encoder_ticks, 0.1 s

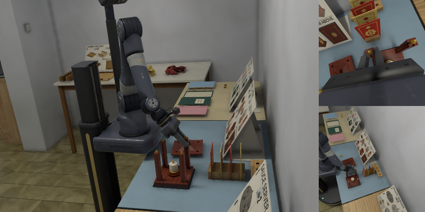R joints 47 23 128 -91 -29 -131, 372 -177 149, 64 2 -77, 4 -100 0, 20. Torso joints 528. Base. Camera 695 -1394 777, -31 89 -34, 95 30 -10
2583,2307,3509,1016,1720,556,20,528,0,0,2048

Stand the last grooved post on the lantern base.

2582,2319,3510,1041,1721,527,0,528,0,0,2048
